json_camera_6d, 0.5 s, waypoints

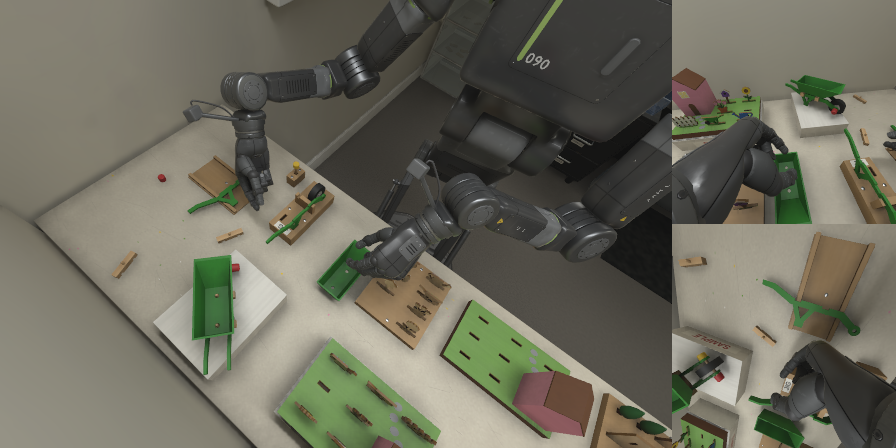R -170 -47 667, 33 94 -8, -42 22 88, 14, tips 15 26 124, 15 67 125, 6 44 74, -10 40 66, -21 39 60. L 40 57 596, -60 13 79, 47 -75 48, 13, tips 15 -27 124, 16 -67 126, 6 -43 75, -10 -40 66, -21 -39 60. Base. Camera 1457, 13 -47 -87
{"right": {"position": [-0.170, -0.047, 0.667], "rotation": [-0.847, 0.258, -0.465, -0.416, 0.224, 0.881], "gripper": 0.014, "thumb": [0.015, 0.026, 0.124], "index": [0.015, 0.067, 0.125], "middle": [0.006, 0.044, 0.074], "ring": [-0.010, 0.040, 0.066], "little": [-0.021, 0.039, 0.060]}, "left": {"position": [0.040, 0.057, 0.596], "rotation": [-0.651, -0.653, -0.386, 0.466, -0.746, 0.476], "gripper": 0.013, "thumb": [0.015, -0.027, 0.124], "index": [0.016, -0.067, 0.126], "middle": [0.006, -0.043, 0.075], "ring": [-0.010, -0.040, 0.066], "little": [-0.021, -0.039, 0.060]}, "base": [0.000, 0.000, 0.000]}

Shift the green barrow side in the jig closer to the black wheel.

{"right": {"position": [-0.149, -0.003, 0.661], "rotation": [-0.909, 0.239, -0.341, -0.183, 0.507, 0.843], "gripper": 0.014, "thumb": [0.015, 0.026, 0.124], "index": [0.015, 0.068, 0.125], "middle": [0.006, 0.044, 0.074], "ring": [-0.010, 0.040, 0.067], "little": [-0.021, 0.039, 0.060]}, "left": {"position": [0.040, 0.057, 0.596], "rotation": [-0.651, -0.653, -0.387, 0.466, -0.746, 0.475], "gripper": 0.013, "thumb": [0.015, -0.026, 0.124], "index": [0.016, -0.067, 0.126], "middle": [0.006, -0.043, 0.075], "ring": [-0.010, -0.040, 0.065], "little": [-0.021, -0.039, 0.060]}, "base": [0.000, 0.000, 0.000]}
